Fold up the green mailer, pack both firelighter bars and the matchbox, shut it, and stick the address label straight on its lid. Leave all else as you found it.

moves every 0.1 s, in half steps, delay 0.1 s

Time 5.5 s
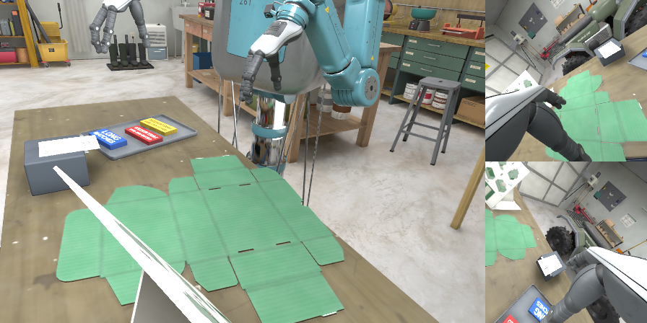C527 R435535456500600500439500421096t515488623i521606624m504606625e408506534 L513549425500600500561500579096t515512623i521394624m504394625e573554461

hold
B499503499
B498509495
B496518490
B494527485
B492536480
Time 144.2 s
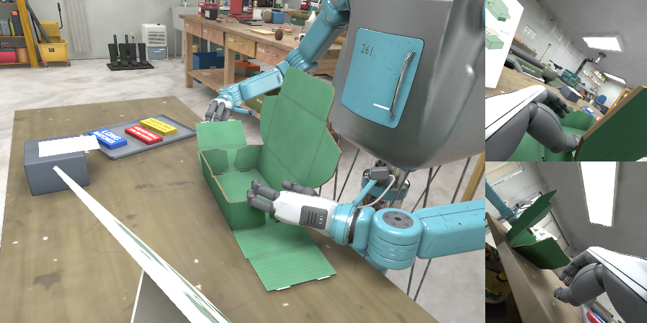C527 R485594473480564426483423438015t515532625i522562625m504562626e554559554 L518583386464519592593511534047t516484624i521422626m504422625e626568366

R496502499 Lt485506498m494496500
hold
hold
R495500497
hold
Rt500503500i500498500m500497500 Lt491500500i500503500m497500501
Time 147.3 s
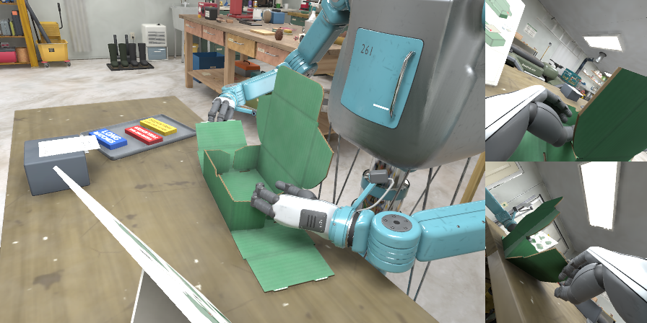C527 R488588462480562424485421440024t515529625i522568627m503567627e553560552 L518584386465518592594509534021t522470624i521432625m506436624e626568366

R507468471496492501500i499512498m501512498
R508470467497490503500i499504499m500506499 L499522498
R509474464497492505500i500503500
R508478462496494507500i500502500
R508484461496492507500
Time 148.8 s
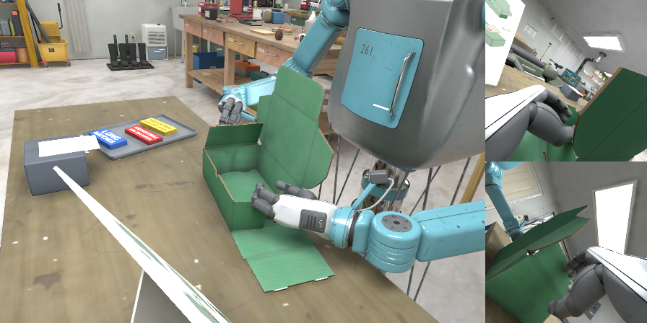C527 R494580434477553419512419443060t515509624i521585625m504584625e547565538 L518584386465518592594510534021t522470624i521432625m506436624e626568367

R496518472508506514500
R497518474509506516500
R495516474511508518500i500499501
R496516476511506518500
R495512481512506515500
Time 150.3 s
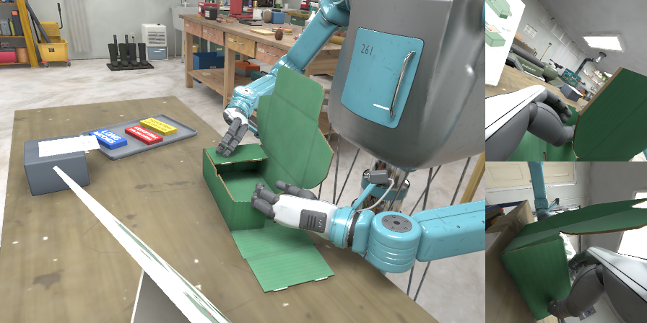C527 R492587425455560434526438426060t515509624i522585625m504584625e540563536 L518584386465518592594510534021t522470624i521432625m506436624e626568367

hold
Lt494499500i500504500m498499501
L498524499t494495499i500506499m498500501
R497502497
L498522499t494500500i500502500m498498501
Ri500498501 L498522499t494504501i500499501m498497501
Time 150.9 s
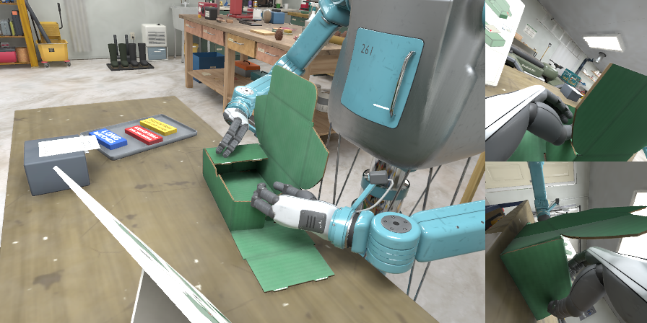C527 R492587425455560434526438426060t515509624i521585625m504584625e540563536 L518584386465519592593510534012t521465623i521437624m506438624e625568367

Lt495505501i500498501
L498522499t495505501i500498500m498496501
Lt495505501
L498522499t495505501
Li500499500
Lt495505501
hold
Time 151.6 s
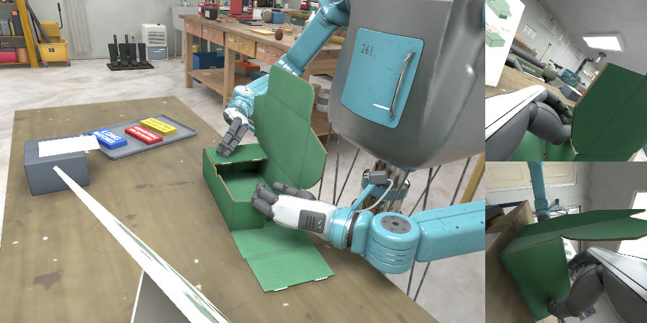C527 R492586425455560434526438426060t515509624i521584626m504584625e540563536 L518584386464519592593510534015t520467624i521435625m506439624e625568367

Ri500499499
R497506497504500501500t500506500i500501499m500495500 L498524499
R495510497511500503500
R494512500516500504500t500501500m500495500
R494512500516500504500m500495500e446458515
R496510499516498504500m500495500e458466507
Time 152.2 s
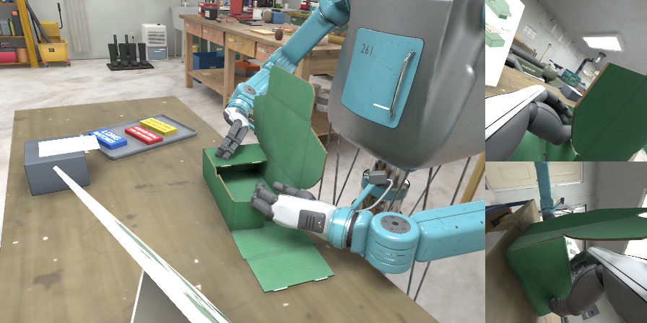C527 R492588425453564439528445421055t515513624i521586625m504579625e534559538 L517584386464519592593510534016t520468624i521435625m506439624e625568367

R498510499516498504500t501500500m501500500e478482502
R498510499516500504500t501508500i500494501m500499500e497498497
R496512501516500504500e511512493
R496510501516500504500i500494500m500497499e516518491
R494510502516500506500t500505500i501494500m500497500
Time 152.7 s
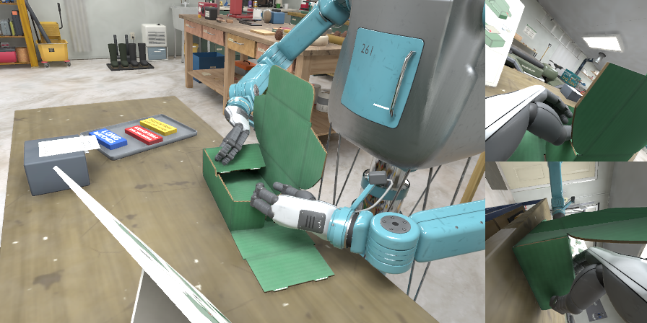C527 R492590426451569447531457415047t516518624i520583626m504577625e529555538 L517584386464519592593511534016t520468624i521435625m506439624e625568367

R494510502516500506500i501494500m500496500
R496510501516500506500t500503500i500494500
R496508501518500505500t500503499i500494499m500496499
R496508501518502503500t500505499i500494499m500496499
R495508504516502504500t500505499i500494499m500495499
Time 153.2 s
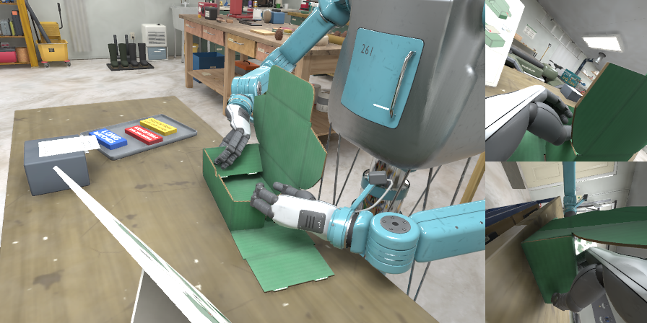C527 R492591427447573458533472410038t516523624i521578625m504573625e532558535 L517584386464519592593511534016t520468624i521435625m506439624e625568367

R495506504514500505500t500505500i500494500
R497504503511500503500t500506499i500494500m500496500
R497504503511500503500t500506499i500493500m500495500
R495506504511500503500t500507499i500492499m500494500
R495506504509500502500t500507499i500492499m501494499
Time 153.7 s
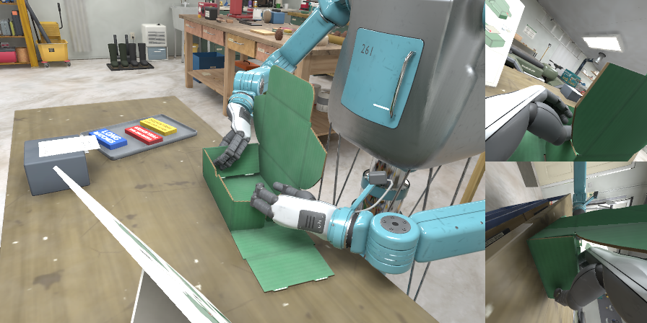C527 R491592428443575467533483407025t516531623i521572625m504569625e532559533 L517584386464519592593511534016t520468624i521435625m506439624e625568367

R497504503504500501500t500507498i500491498m501493498
Rt500507498i500491498m500493498
Rt500507498i500491498m500492498
Rt500508498
Rt501509497i500493498m500493498
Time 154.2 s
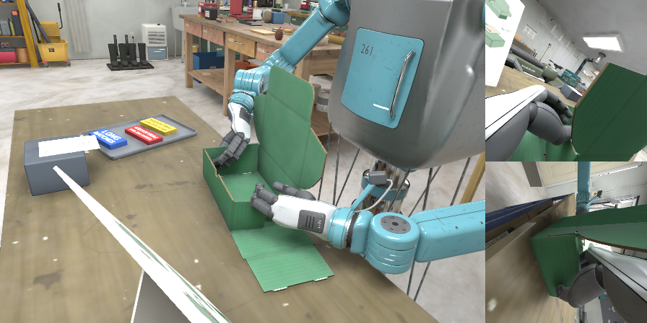C527 R491593429443576469533486407012t516537622i521564624m504564624e532559533 L517584386464519592593511534016t520468624i521435625m506439624e625568367

Rt501510497i500493498m500493498
Rt501511496i500492498m500492498
R496502499t501512496i499491498
R496502501496500501500t502514495i499491497m501491497
R496504501494500502500t502516494i499490497m501490497
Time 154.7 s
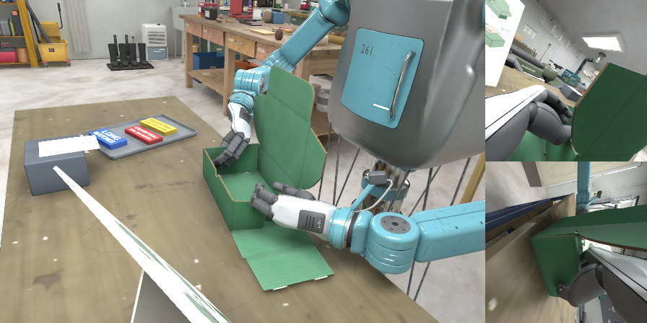C527 R491592429443576468533486407009t516538622i521562624m504562625e532559533 L517584386464519592593511534016t520468624i521435625m506439624e625568367

R494504502494500500500t502516494i500489497
R496502501492500500500t502516493m500490496
R496504501492502500500t502517493i500490497m500489496
R496504501494502500500t502518492i499489496m500488495
Rt503520492i499488496m501487495
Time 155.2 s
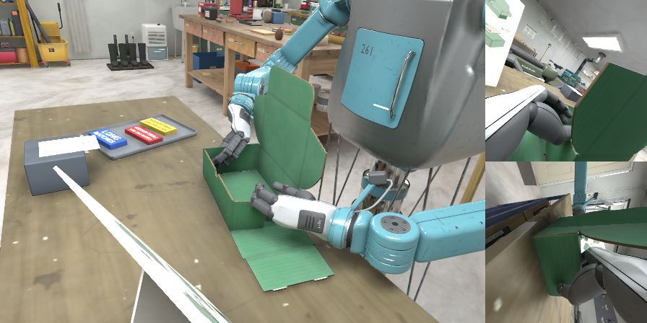C527 R491593429442573463533480408004t516541621i521559624m504561625e533559535 L517584386464519592593511534016t520468624i521435625m506439624e625568367

Rt503521491i499487495m501486494
hold
Rt504522489i499486494m501485493
R496504499502500501500
R495506497505500505500
R495508497508502506500
R497510497510502508500
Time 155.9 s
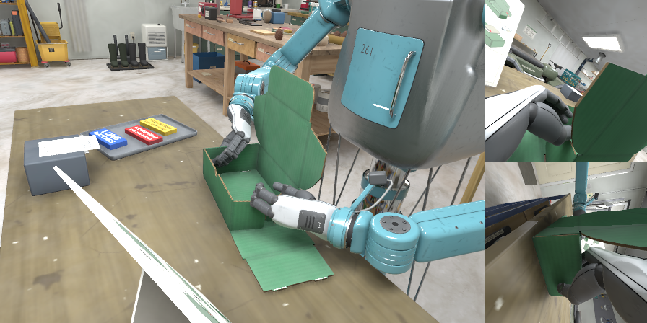C527 R491593429441572464534482408004t516541622i520559624m505561626e533559535 L517584386464519592593511534016t520468624i521435625m506439624e625568367

R497510497513502509500
R497510497513502509500
R495512497511502509500
R495514497509502510500
R498516499507502511500
